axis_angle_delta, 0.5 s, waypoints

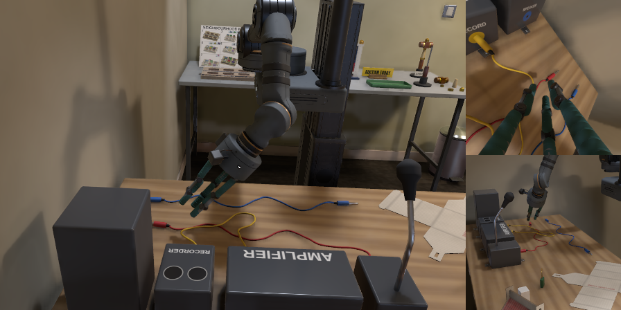R 320 523 79, 62 4 -78, 78 5 62, 31. Base. Camera 234 1310 588, -1 -91 -43, -100 -1 5

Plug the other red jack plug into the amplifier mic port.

position: 6.2 -0.6 -4.5; rotation: -0.02 -0.45 -0.89 14.3
base: 0.0 0.0 0.0
